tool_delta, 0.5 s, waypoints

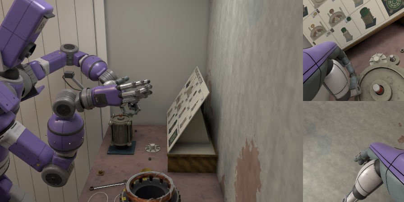R -49 257 861, 79 -18 59, 58 -10 -81, 96, tips 15 -12 123, 21 106 124, 4 106 125, -13 107 122. L -106 586 1362, 0 100 1, -100 0 -9, 2, tips 18 -34 107, 19 -57 108, 7 -44 65, -10 -42 57. Base. Camera 747, 0 35 94, 100 0 0

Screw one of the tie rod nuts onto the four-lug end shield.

R499501500500500500500t500500500 L500497500500500583498t500493496i502507496m500499497r500499498 B500500500
